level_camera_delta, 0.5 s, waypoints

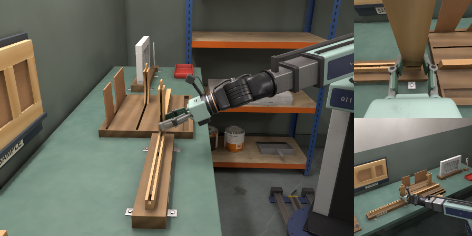R -34 378 899, -91 40 3, 3 0 100, 44. Base. Camera 441, 0 38 93, 100 0 0

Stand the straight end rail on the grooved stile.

R500511500500500499490 B500500500
